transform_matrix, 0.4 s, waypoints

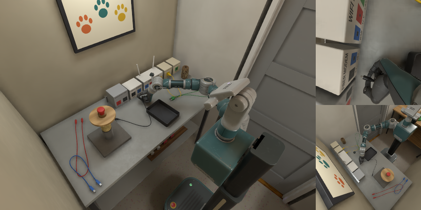R 719 -77 42, 55 73 -41, -1 -49 -87, 1, tips 17 35 106, 19 57 108, 6 45 62, -10 43 56, -22 42 51. Base. Camera -37 488 961, 48 -49 -73, -70 -71 2
matrix: 0.835 -0.010 0.551 0.719 -0.485 -0.485 0.727 -0.077 0.260 -0.874 -0.410 0.042; gripper: 0.001; thumb: 0.017 0.035 0.106; index: 0.019 0.057 0.108; middle: 0.006 0.045 0.062; ring: -0.010 0.043 0.056; little: -0.022 0.042 0.051
base: 0.000 0.000 0.000

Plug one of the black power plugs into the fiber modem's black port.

matrix: 0.835 -0.008 0.551 0.722 -0.484 -0.488 0.727 -0.077 0.263 -0.873 -0.411 0.042; thumb: 0.018 0.039 0.104; index: 0.020 0.051 0.105; middle: 0.006 0.045 0.063; little: -0.021 0.042 0.051
base: -0.001 0.000 0.000
